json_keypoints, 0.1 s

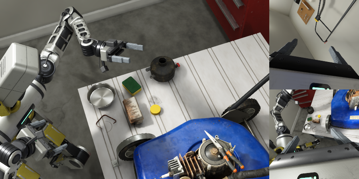R 327 -69 550, 11 76 -64, 92 -32 -23, 110. L 435 362 568, 98 9 18, -1 91 -41, 110. Camera 966 -480 1823, -30 46 -83, 89 45 -7
{"right": {"points": [313.9, -160.4, 626.7, 267.1, -48.1, 564.9, 386.7, -89.7, 535.5]}, "left": {"points": [317.1, 351.0, 545.7, 434.1, 421.2, 541.4, 435.1, 302.4, 594.2]}}

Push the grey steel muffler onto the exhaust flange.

{"right": {"points": [313.9, -160.6, 626.4, 267.1, -48.3, 564.6, 386.7, -89.9, 535.2]}, "left": {"points": [328.7, 352.5, 514.8, 433.0, 425.2, 465.1, 457.8, 335.4, 555.7]}}
